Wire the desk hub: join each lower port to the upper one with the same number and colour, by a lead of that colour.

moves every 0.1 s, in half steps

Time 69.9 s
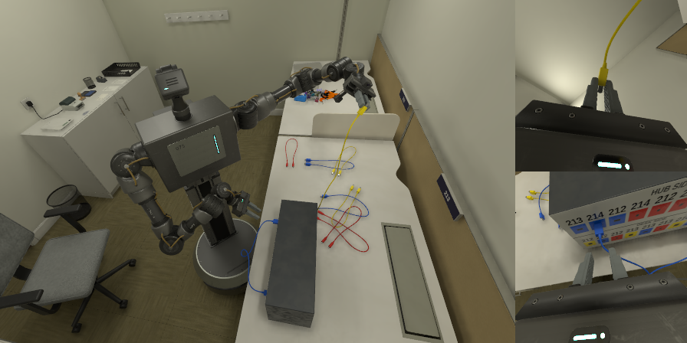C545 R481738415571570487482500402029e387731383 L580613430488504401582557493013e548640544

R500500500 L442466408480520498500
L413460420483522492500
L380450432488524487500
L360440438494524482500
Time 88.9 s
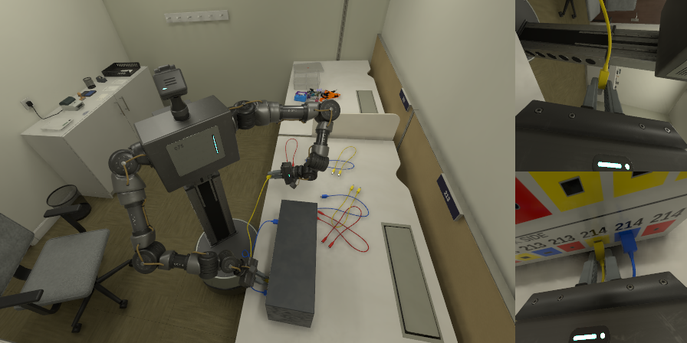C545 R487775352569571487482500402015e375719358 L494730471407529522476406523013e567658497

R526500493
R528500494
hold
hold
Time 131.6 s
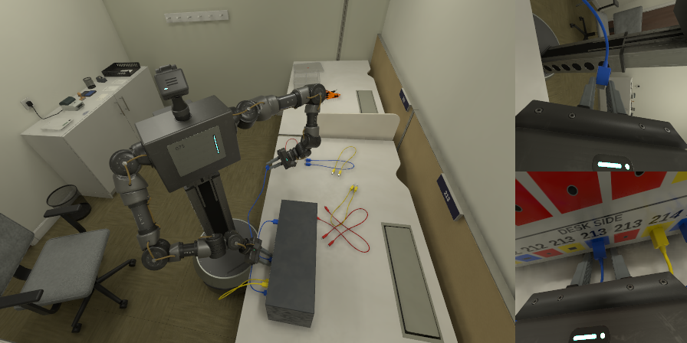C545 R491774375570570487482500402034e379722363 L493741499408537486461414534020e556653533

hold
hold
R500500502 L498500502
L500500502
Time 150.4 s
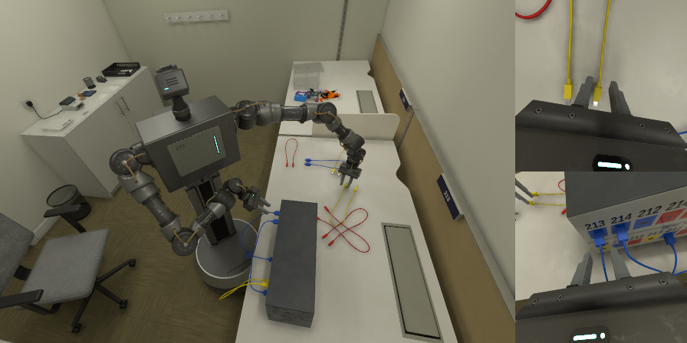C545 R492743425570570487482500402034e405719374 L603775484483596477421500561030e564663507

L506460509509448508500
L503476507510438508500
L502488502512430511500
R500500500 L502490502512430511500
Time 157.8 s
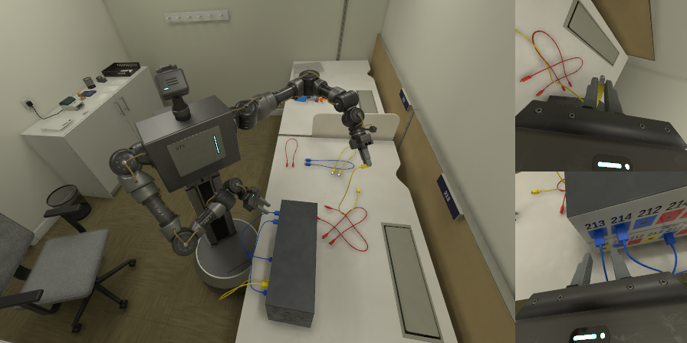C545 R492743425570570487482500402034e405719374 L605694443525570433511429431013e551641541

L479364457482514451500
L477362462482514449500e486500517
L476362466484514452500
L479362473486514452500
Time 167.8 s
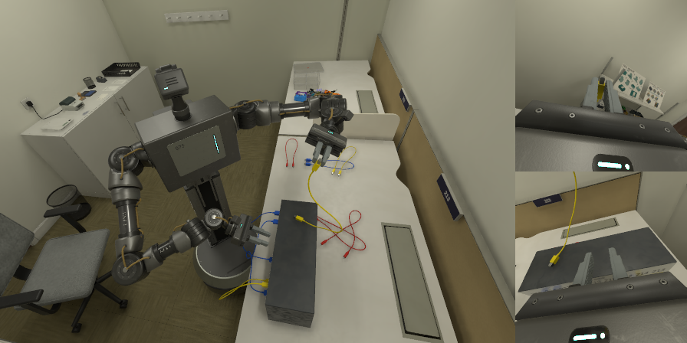C545 R493705362591536478478496403029e376693336 L531619369463495407414464536013e568648490

R500416402490500481500 L486632393514504532500
R504416405489500483500 L486632393516504532500
R506416405487500483500 L486634393518504532500e480568410
R512416406486498481500 L486636395517502534500e474570413
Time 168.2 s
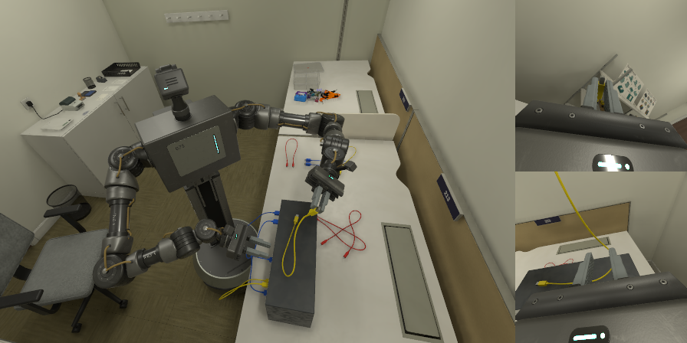C545 R494689343594524476477491403029e369683330 L529645348461496408425443534013e566662472

R522426415484498480500e493468486 L485636399516500532500
R544456438e524482495 L485628407514498530500
R563484462493500492500e553494503 L487612417513498527500
R567504484e560506509 L491586437510498522500
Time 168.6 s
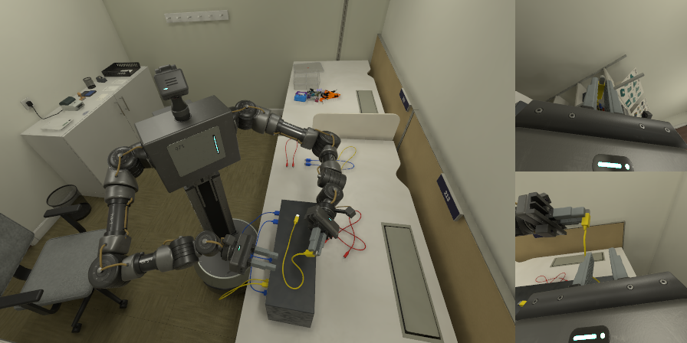C545 R499679330596514475477487404029e372679329 L526667331461497408437428529013e559676457

R555506489 L495562456507500516500
R532502494 L497534477
R511502498 L498512491502500502500
hold
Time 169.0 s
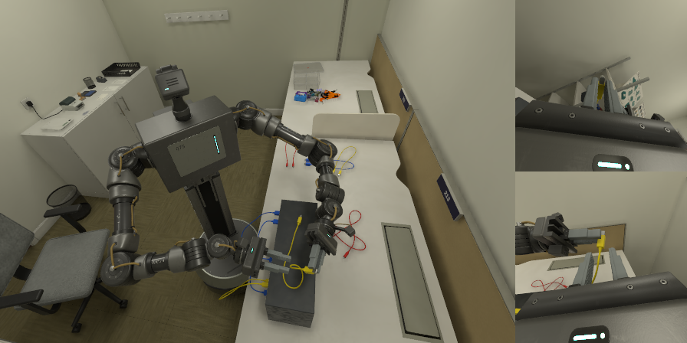C545 R509680328596512475477486404029e379679330 L525678323462497408444421525013e555680451

hold
L500498500
hold
R502500500502502500500
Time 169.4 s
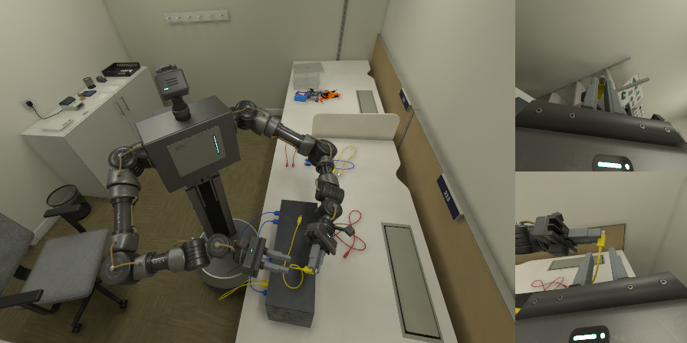C545 R509680328596513475477486404029e379680330 L525678323462498408444421525013e555680451

R513504499507510497500
R527508498514520493500
R544512495520528492500
R552512488520530492500
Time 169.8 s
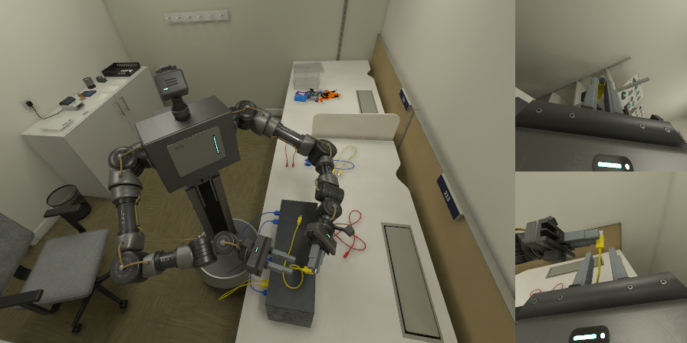C545 R513682327593512466466494406029e386684333 L525678323462498408444421525013e555680451

R550512486513520495500
R542508484507510497500
R523504488
R509500494
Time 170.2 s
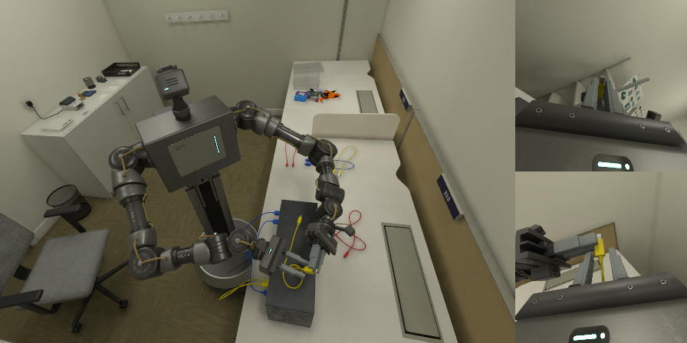C545 R521683325590512458458501409029e395686337 L525678323462498408444421525013e555680451

hold
hold
R500498502
hold
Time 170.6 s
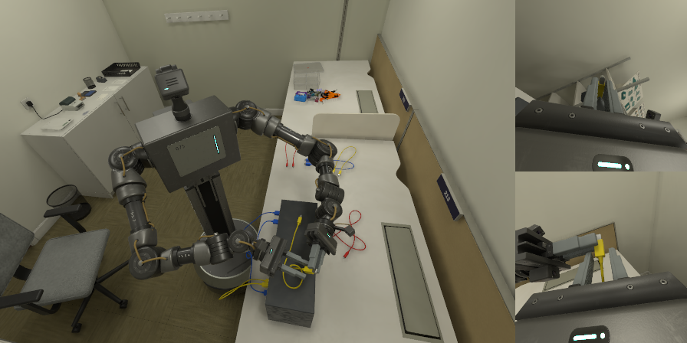C545 R521683325590512458458501409029e396685337 L525678323462498408444421525013e555680451

R500500500500500500471
R498500500
hold
hold
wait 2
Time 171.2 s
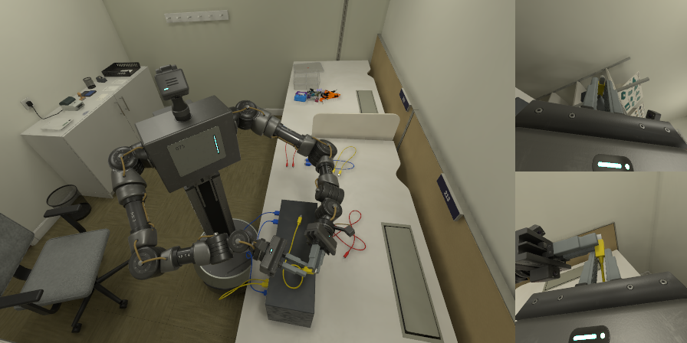C545 R521683325590512458458501409015e395685337 L525678323462497408444421525013e555680451

L500500502500500500518
hold
hold
hold
L500500500
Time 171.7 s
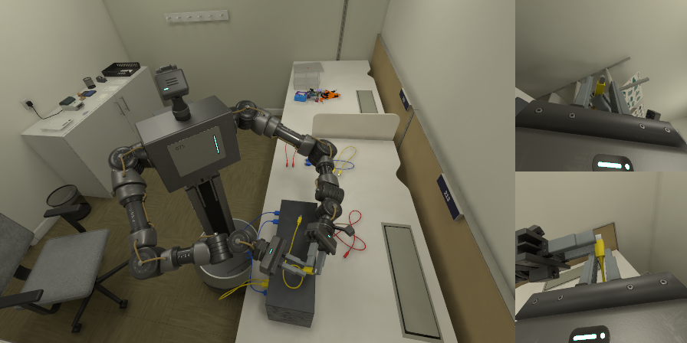C545 R521683325590512458458501409015e395685337 L525678323462497408444421525031e555681451

hold
L506500511
L513500533
L520504551505510497500
L517512557512526490500
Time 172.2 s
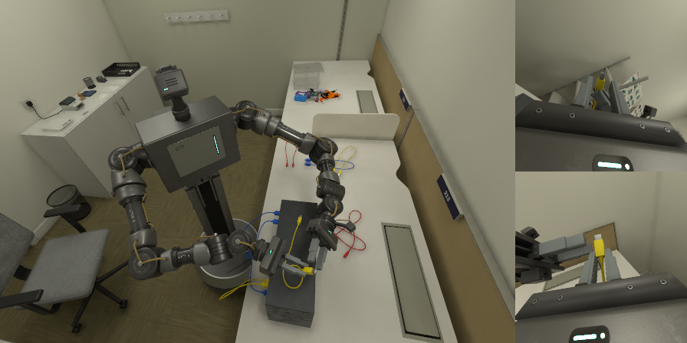C545 R521683324590512458458501409015e395686337 L527678328460498408444421526031e557680456

L514520552520542484500
L508532547525552477500
L506540548525558469500
L503542552522560464500
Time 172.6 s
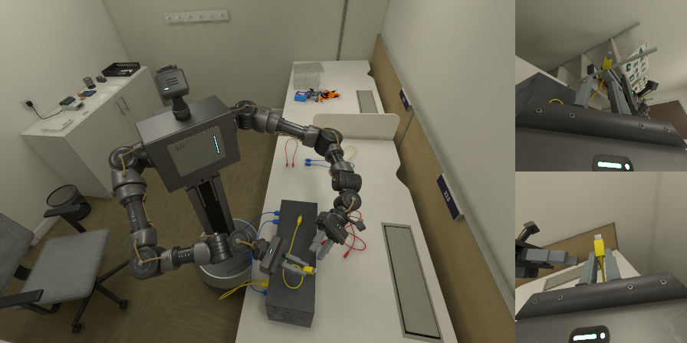C545 R521683325590512458458501409015e395685337 L529684338435518426442425532031e561667455

L503542564519558459500
L501540572516554454500
L501540584513548450500
L499536592512544445500
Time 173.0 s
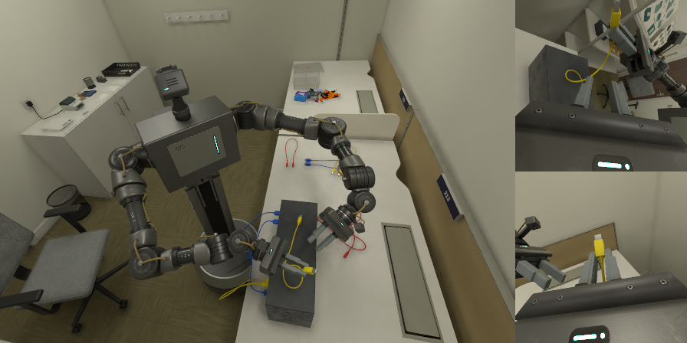C545 R521683325590512458458501409015e395685337 L530692351423545454437438547031e561648447

L497534600512538443500
L496530605511530439500
L493528611513522439500
L492524613515512438500
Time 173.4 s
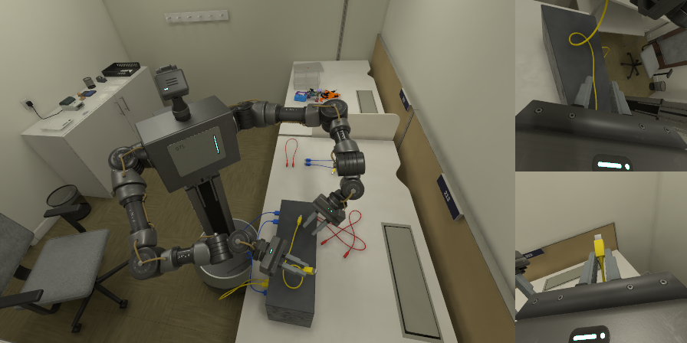C545 R521683325590512458458501409015e395685337 L529698371439574473427461556031e562632454

L490520612519504439500
L489516610521496439500e496438536
L488514606525488442500e487438512
L489514598528480445500
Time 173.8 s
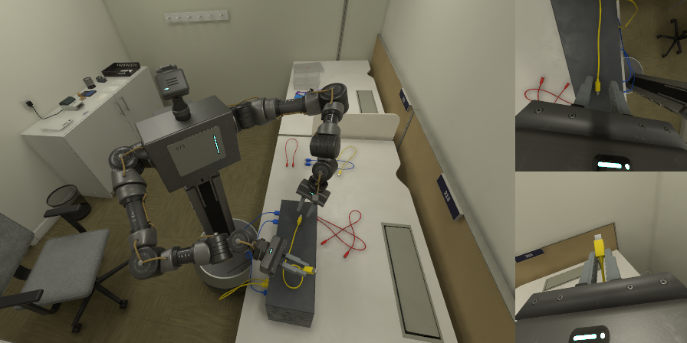C545 R521683325590512458458501409015e395685337 L527702392473595484416484551031e562621462

R500500500 L494524576528476453500
L498540547524478464500
L499554522517484479500
L501560506508492490500
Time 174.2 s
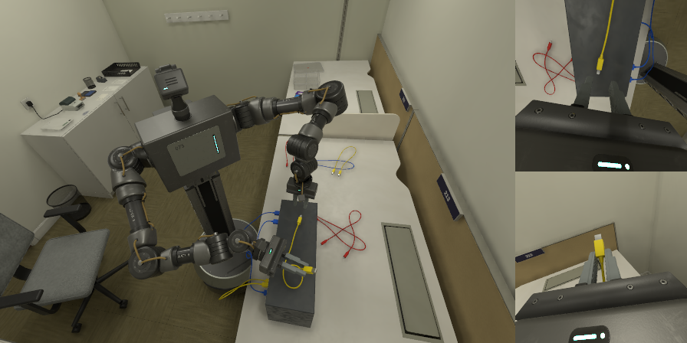C545 R521683325590512458458501409015e395685338 L526707402497600496408499538031e558617453

L502548502
hold
hold
L498498500
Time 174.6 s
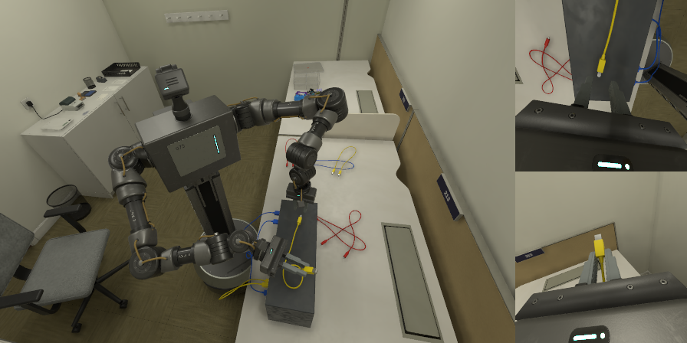C545 R522683325590512458458501409015e395685338 L527714403500600498407501536031e558621450

hold
L498504498
L501522496
L501544494
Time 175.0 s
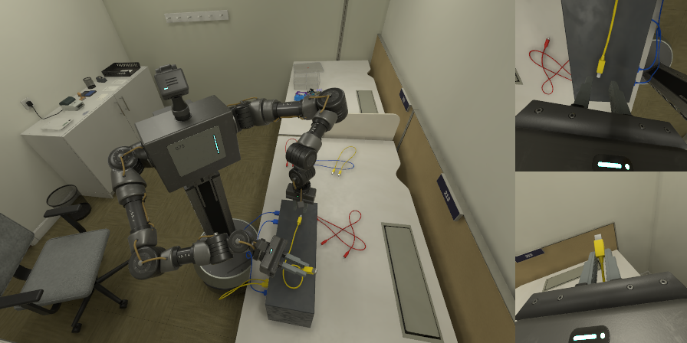C545 R521683325590512458458501409015e395685338 L527716403500600498407501536031e558622450

L501564494
L499570494e499544477
L499564496500500502500e499538484
L498550498
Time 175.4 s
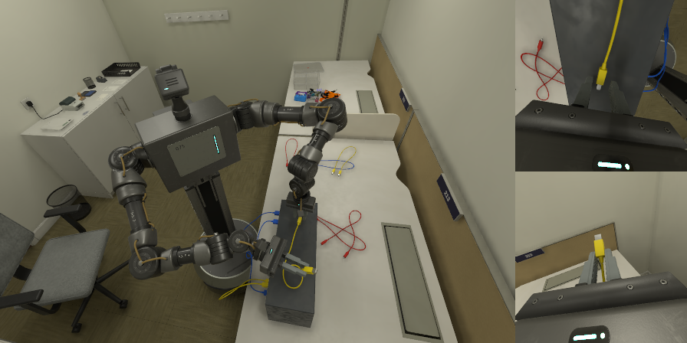C545 R521684325590512458458501409015e396686337 L527727402500600498407500536031e558630446

L500530500
hold
hold
hold
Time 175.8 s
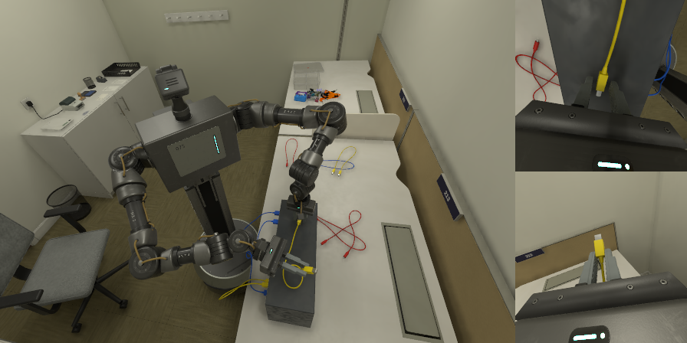C545 R521683325590512458458501409015e396685337 L527732401499600498407500537031e559632445

hold
hold
L500500500500500500469
hold
hold
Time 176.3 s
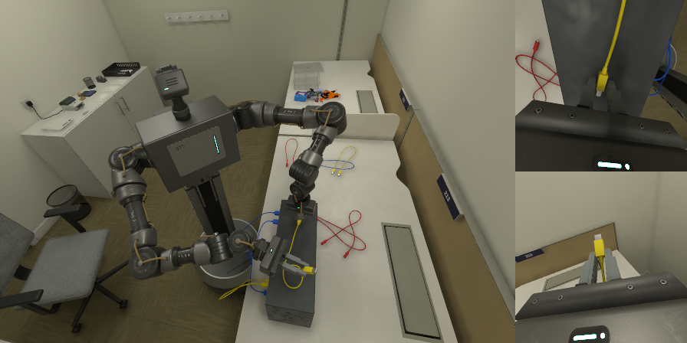C545 R521683325590512458458501409015e396685337 L527732401499600498407500536021e559632445

hold
hold
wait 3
L498474502
L498448502
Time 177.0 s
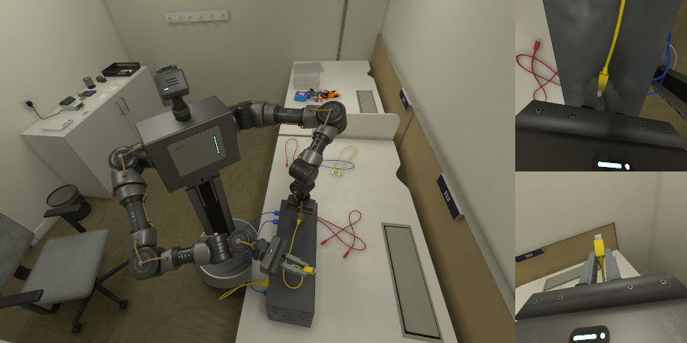C545 R521683325590512458458501409015e396686337 L527731401499600498407500537013e559632446

L498422500502500500500
L498418502505498505500
L490434500515494524500
L482458500528488543500
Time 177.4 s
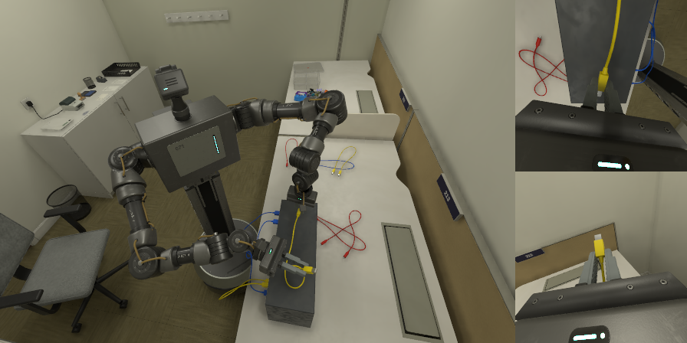C545 R521683325590512458458501409015e396685337 L525716402490599504407489534013e558623449

L474476499533482556500
L470480498534478560500
L463482500530474560500
L458482505528470559500
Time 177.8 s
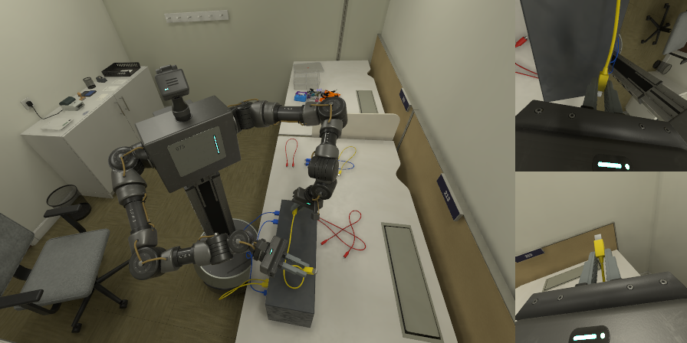C545 R521684324590512458458501409015e396685337 L519712401452585519415449513013e559628447

L454484517526466559500
L453490529524462558500
L453498547519460555500e537582594
R498498502 L451506569513460554500e544590632
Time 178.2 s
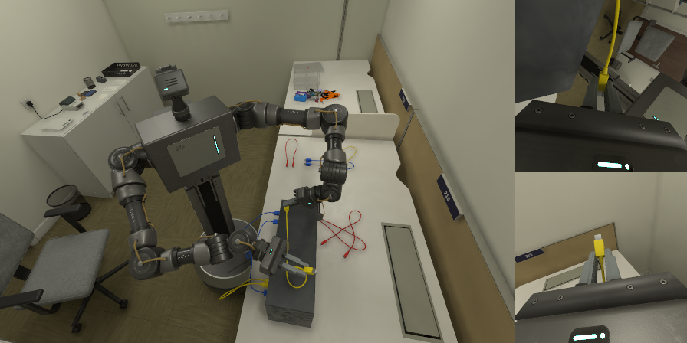C545 R521684324590512458458501409015e395685337 L510711407420558514440421485013e564641456

R478494497505494503500 L452512590507466546500
R452490494511488506500 L452518608500470541500
R422488490520478512500 L455522617493478531500
R401492495526470520500 L456526621491484525500
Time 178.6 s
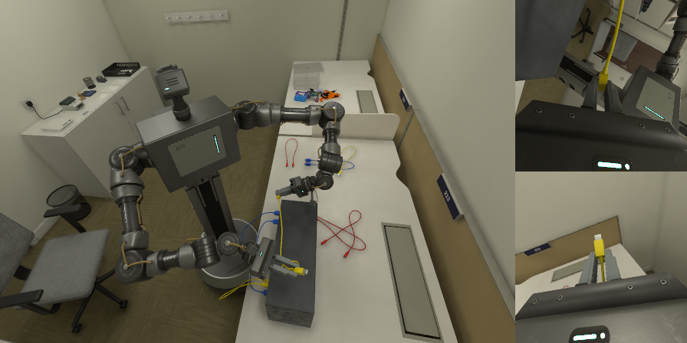C545 R514682324592518465464506407015e387683333 L503714425407538500463410477013e568656486

R388500509529462527500 L461530625488490518500
R386516529530458531500 L467534626486492516500
R394534555528460531500 L473534627485496511500
R404548578524464532500 L475534630484500509500
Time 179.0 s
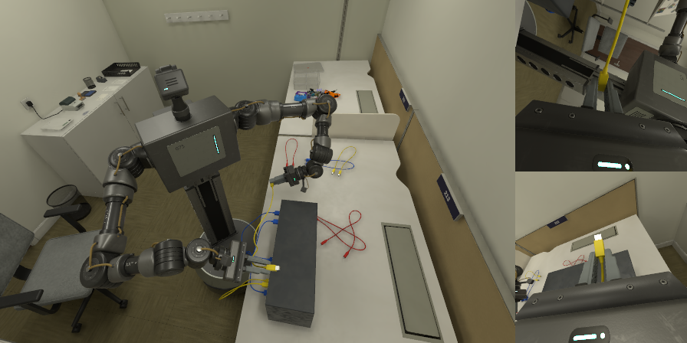C545 R491686330591540497487521403015e369673327 L496720452404526491475404485013e565658509

R420566596515470528500 L475534628484502507500
R433574604507476524500 L475536628485502505500
R448582610502484521500 L477538628485502503500
R460582610498490520500 L479538628483504503500
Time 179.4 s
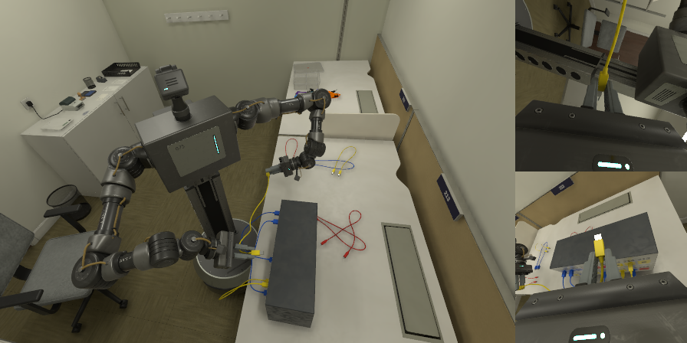C545 R479697347584553510497524403015e362674327 L491726473403523489478403494013e560657523

R472584611494494517500 L479538628484504501500
R479588608493498515500e532536515 L479536628485504501500
R484588605491502512500e544546522 L480534623488504499500
R487590599487506512500 L483532611488504499500
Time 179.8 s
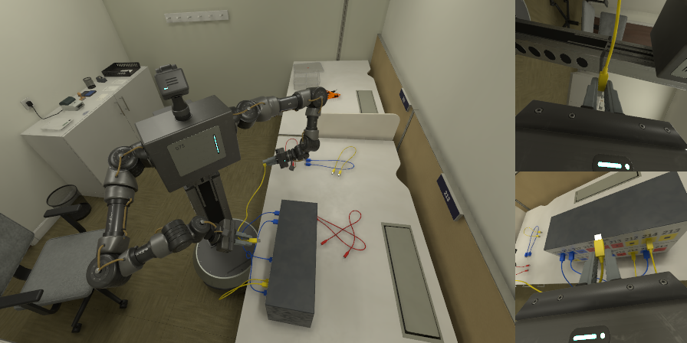C545 R474716370578562508495519402015e367681330 L487734500403521489479402505013e557655530

R493592599485508511500 L485528589490504498500
R499594594483512511500 L490520565492504498500
R507598583481514512500 L494510536
R512600568479516510500 L499504516
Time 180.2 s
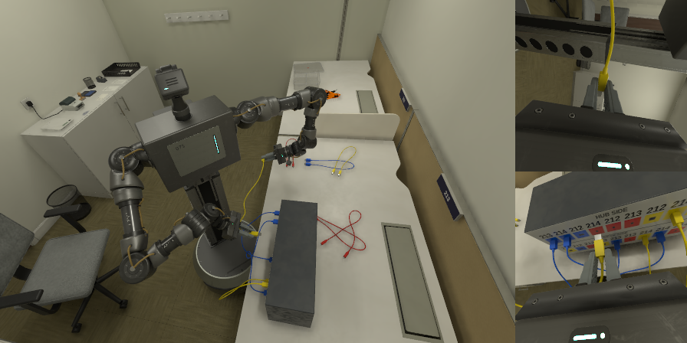C545 R475734387573568495487506401015e381696339 L485738512403521490478403510013e556656531

R520592539484512507500e520576561 L500500502
R522586513491508504500e487556542
R524576493496504501500e482528519
R527574489
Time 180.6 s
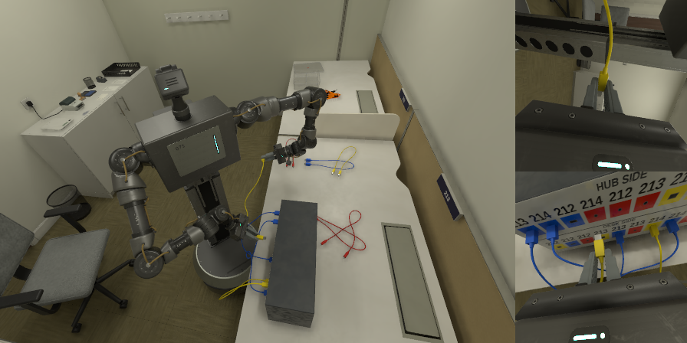C545 R479751391570570487482500402015e383708348 L485738512403521490478403510013e556656531

R529572488
R531572490
R531572490
R529572490
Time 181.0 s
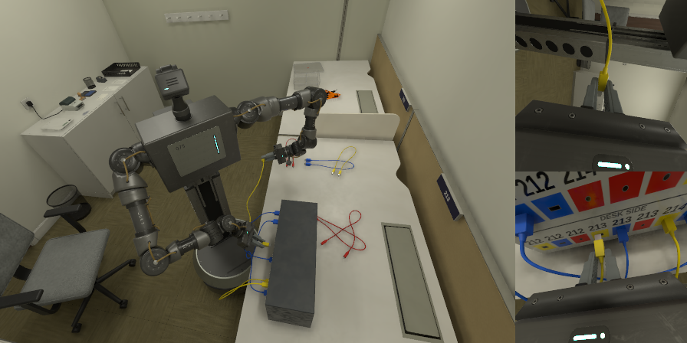C545 R484764390571570487482500402015e385710351 L485738512403521490478403510013e556656531

R526564491
R522554494
R513532497
R505512497
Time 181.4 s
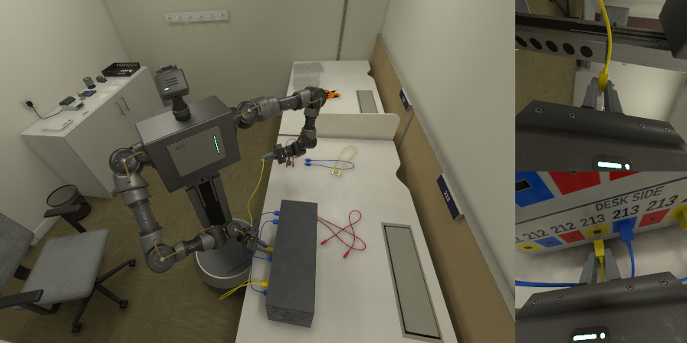C545 R488774389571569487482500402015e388713355 L485738512403521490478403510013e556656531

hold
hold
hold
hold
R502500498
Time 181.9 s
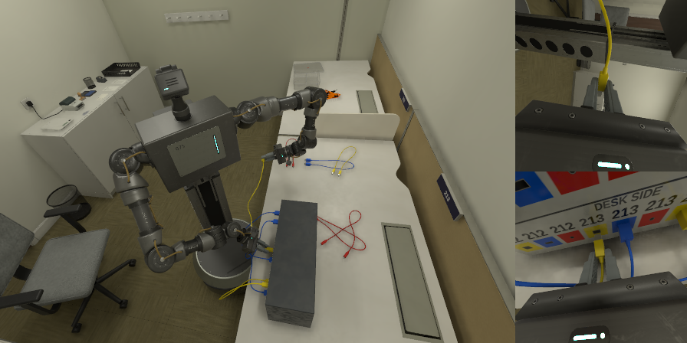C545 R488775389571569487482500402015e388713355 L485738512403521490478403510013e556656531

R507500497500502502500
R513500497
R521500496
R523500497
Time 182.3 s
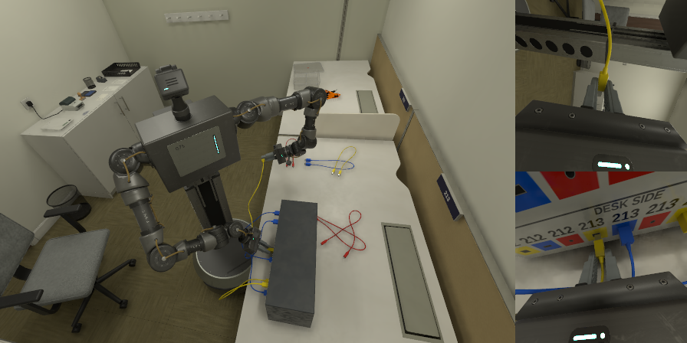C545 R490775388570570486481499402015e389713355 L485738512403521490478403510013e556656531

R528498496
R532498494
R530498494
hold
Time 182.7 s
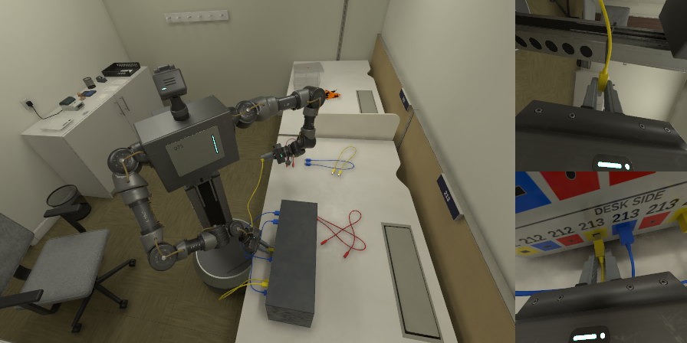C545 R490775388569571486481499402015e390713356 L484737512403521490478403510013e556656531

R529498496 L506502499
hold
hold
R530498494
hold
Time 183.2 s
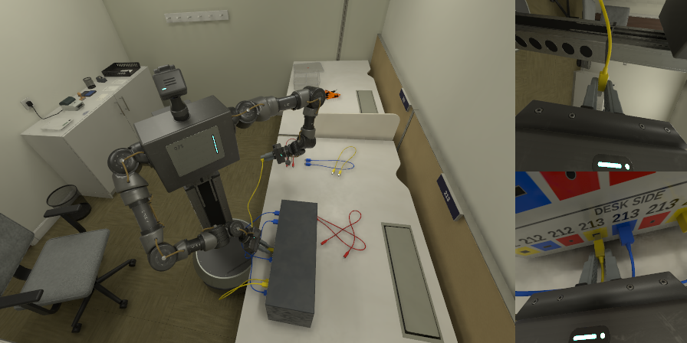C545 R490775388569571485480499402015e391713356 L484737512403521490478403510013e556656531

hold
hold
R493504503501498494500
R482506506504496491500
R478510506
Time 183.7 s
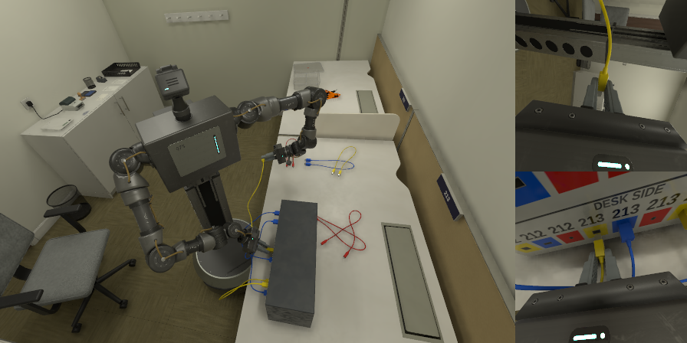C545 R489776389571569488482501402015e388713355 L485738512403521490478403510013e556656531

R489502504
R492500500 L496498499500500500500
hold
hold
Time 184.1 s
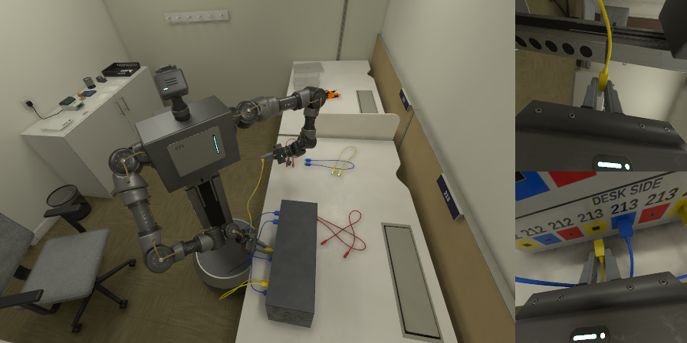C545 R487776389572568488482501402015e387713354 L485738512403521490478403510013e556656531

hold
hold
R500500502
hold
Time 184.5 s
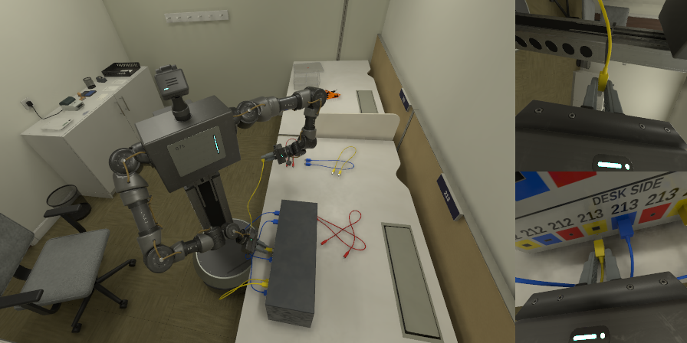C545 R487776389572568488482501402015e387713355 L485738512403521490478403510013e556656531

R502500502
hold
hold
hold
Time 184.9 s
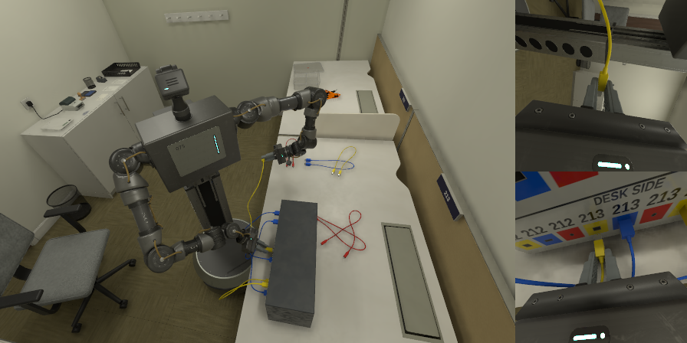C545 R488776389572569488482501402015e387713355 L485738512403521490478403510013e556656531

R504500499498500500500
R515500497498502502500
R524498495497502503500
R528498494
